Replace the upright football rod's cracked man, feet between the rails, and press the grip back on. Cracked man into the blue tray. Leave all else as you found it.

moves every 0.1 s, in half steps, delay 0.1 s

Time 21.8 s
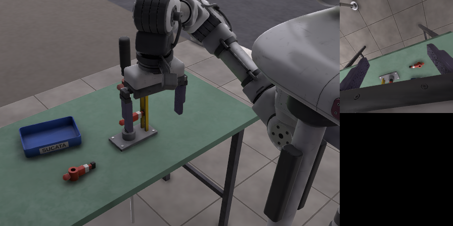C536 R496621410499600500416499446110e526598488

hold
B498503500
B493511500
B486521500
B480529500
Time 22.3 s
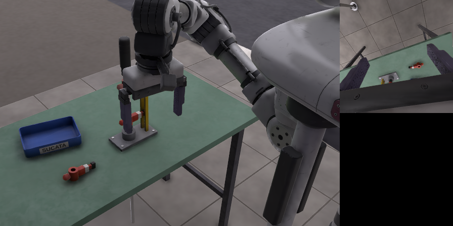C536 R495621407499600499416499446110e525598486

B477533500
B478532500
B482527500
B488519500
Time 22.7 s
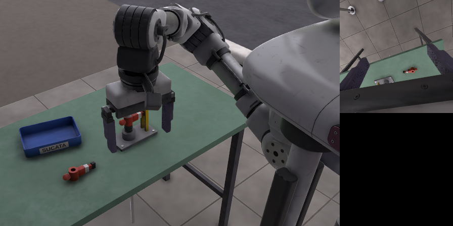C536 R490621394499600500416499446110e519598472

hold
hold
hold
hold
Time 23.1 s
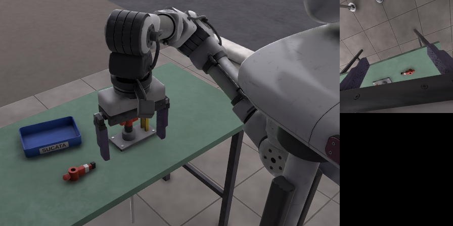C536 R487621389499600500416499446110e517598467

hold
hold
hold
R498498518500502500460
R495498540500506500460
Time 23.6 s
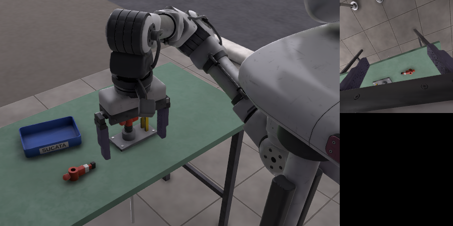C536 R487621389499600500416499446110e517598467

R492496569500512500460
R489496589500516500500
R486494604500518500469e574502552
R486494611500518500500e580498549
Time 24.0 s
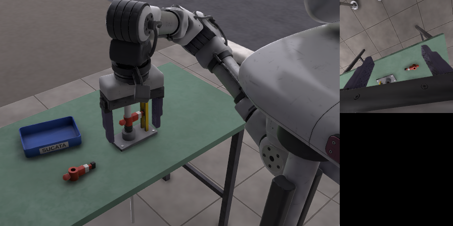C536 R486621399499600500413499451090e523602474

R486494614500518500500e583490541
R485494613500518500500e579492534
R485494613503518499500e566498527
R486494611503518499500e561496520
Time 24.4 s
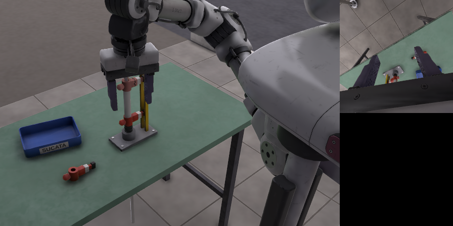C536 R483619424499600499407499464066e540601483

R485494613500518500500e560488514
R486494614500518500500e553494511
R486494614502518501500
R485494613502518501500
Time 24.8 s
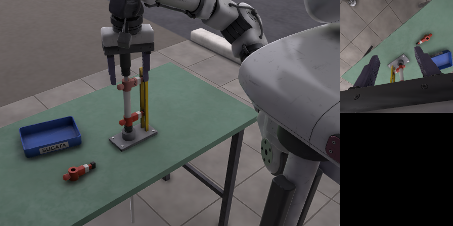C536 R481618444500600499403500474066e552600487

R485494613502518501500e520502506
R485494613501518498500e516494501
R485494613503520499500e511490498
R485494613502520501500e503490495
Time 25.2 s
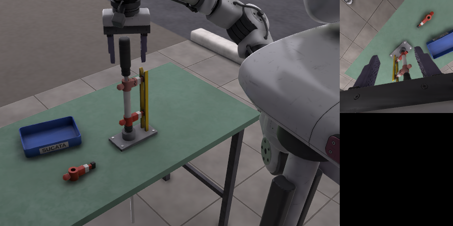C536 R477617470500600500401500489066e556600488

R485496613502518501500e496490495
R485496613502518501500e486492493
R485498605503518499500e477494492
R487502595503516499500e474498492
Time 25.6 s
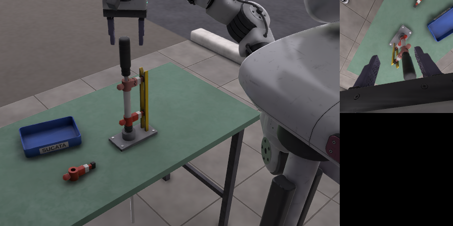C536 R475616491500600500400500500066e555599487

R488506572502512501500e479500495
R490508547502510501500
R494506523
hold
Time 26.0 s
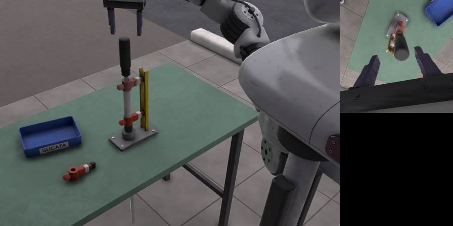C536 R473617509500600500401500512066e551599486

R498502499500500500500
hold
R498502499500500500492
R496514502
